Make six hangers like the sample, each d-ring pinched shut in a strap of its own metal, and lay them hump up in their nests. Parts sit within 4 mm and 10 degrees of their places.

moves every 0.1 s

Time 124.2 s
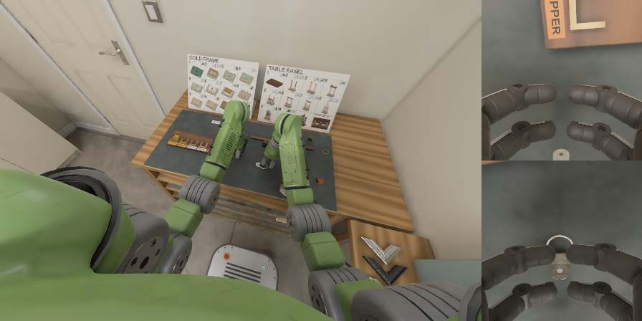C556 R532658351484598506465500406007t518488630i518511631m482512631r482488631e549618273 L498658363500600500535500594007t518511631i518488631m482488631r482513631e472612292

hold
hold
L501500499
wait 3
R499500500500501500500 L497498500500483500500t500506500i500494500m500495500r500505500
R498501501500502499500 L495498501500466500500t500512500i500489500m500489500r500511500
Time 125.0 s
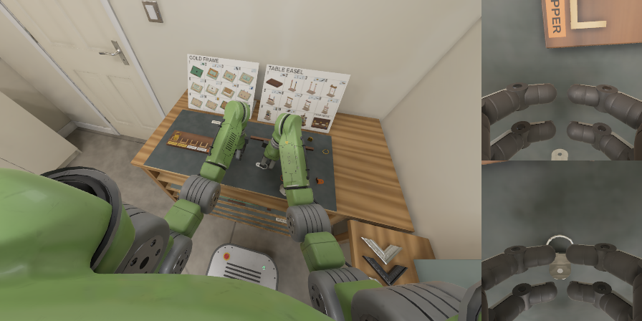C556 R532658351484598506465500406007t518488630i518511631m482512631r482488631e548618273 L498658363500600500527500596010t518513631i518487631m482487631r482513631e472613292

R498507501 L494498502500457499500t500514501i500487500m500487500r500513500
R499513499 L493498503500456500500
R500515497 L493498502500456500500t500504500
R499512496 L493498502500456500500
R498512496499500499500 L493499502500456500500t500500499
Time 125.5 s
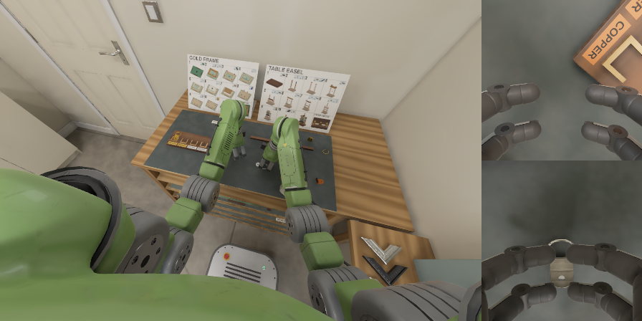C556 R531661351484598507464501407008t518488630i518511631m482512629r482487629e548620273 L495657365500600500452500588036t518526632i518474631m482474631r482526631e471616294

R496512498498500496500 L493499503500456500500
R494512500496500494500r500502503 L494499504500456500500
R491512500496500493500m500500503r500502504 L493499504500456500500
R491513500495500492500r500503505 L493499504500457500500
R492513500495500492500m500499504 L493499503500457500500
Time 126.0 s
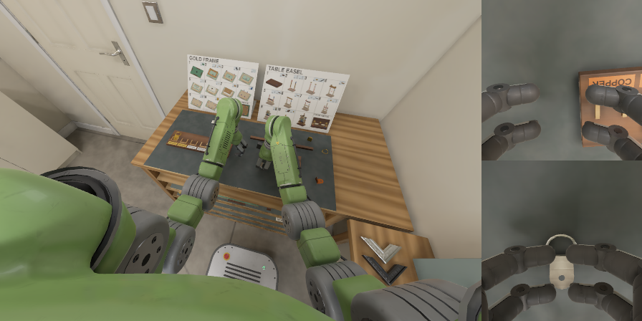C556 R528662353492600504463501407008t518488630i518511631m482513629r482487628e545618276 L491657367500600501404500529036t518526631i518474631m482474631r482526631e470619297

R494514499496500492500m500499504 L493499503500456500500
R497515498497500493500r500502504 L493499503500456500500
R499516497497500494500m500498503r500502504 L494498502500456500500
R500516497497500495500 L494498502500456500500
R501514496497500495500 L494498502500456500500
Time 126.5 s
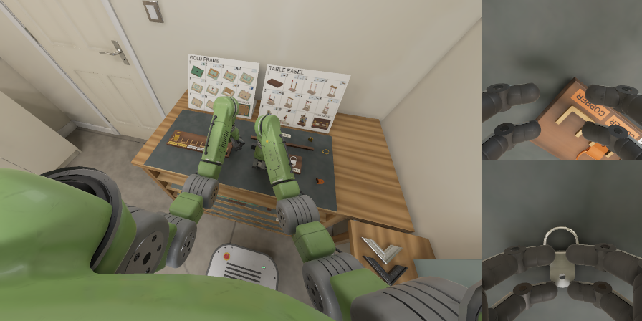C556 R527666354501600501463501407008t518488630i518511631m482512632r482488632e542616279 L488656368500600500412500453036t518526631i518474631m482474631r482526631e470621299

R502512496497500496500r500501502 L494498503500456500500
R502510496498500496500 L494498502500456500500
R502510496498500497500m500500501r500500501 L495498502500459500500
R501509496498500497500m500501501r500499501 L497498501500474500500
R501509497498500497500r500498501 L499499500500490500500
